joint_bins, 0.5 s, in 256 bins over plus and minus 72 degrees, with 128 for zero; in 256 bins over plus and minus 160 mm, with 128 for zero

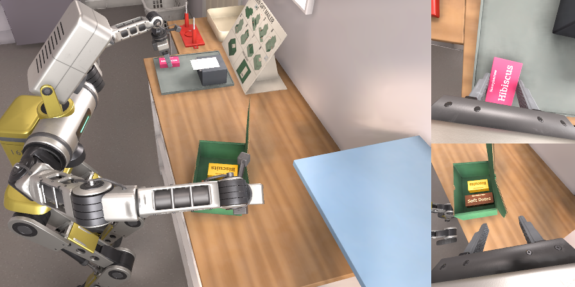R joints 119 32 -125 51 -26 75 -86, 603 -203 1002, 17 59 -79, 98 0 21, 65. L joints 109 113 -99 80 -95 85 -17, 236 687 827, 22 6 -97, 27 -96 0, 54. Torso joints 279. Base. Camera 567 -842 1817, -5 71 -70, 100 9 2

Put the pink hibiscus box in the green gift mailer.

128 128 128 129 128 127 128 152 129 129 142 130 125 143 128 120 130 128 128 128
